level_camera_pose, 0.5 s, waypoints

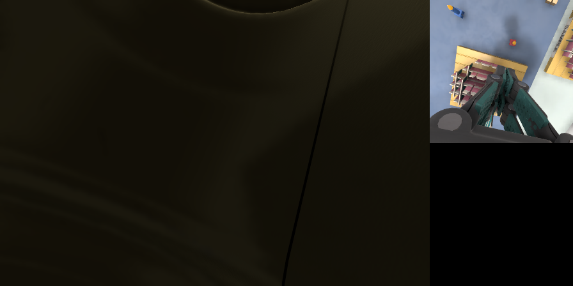R -70 284 635, -1 100 -1, 73 1 69, 1. Camera 1229, 3 53 85, 100 -6 0
R482571409499600499573501569001

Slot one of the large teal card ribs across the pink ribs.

R482582409499600499572501569000
